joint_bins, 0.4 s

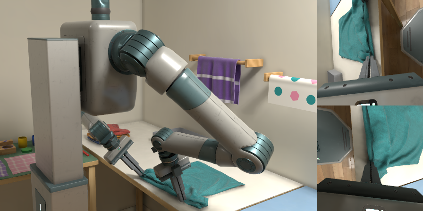R joints 43 33 -109 134 12 -96 26, 312 -123 16, 34 0 -94, 93 -14 33, 3. L joints 21 48 -104 137 -31 -79 14, 284 140 35, 61 -25 -75, -79 -9 -61, 4. Torso joints 818. Base. Camera -462 -1117 631, 54 81 -20, 83 -55 1

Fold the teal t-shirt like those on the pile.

126 135 118 142 102 127 126 12 129 128 128 132 130 124 125 11 128 128 128 128
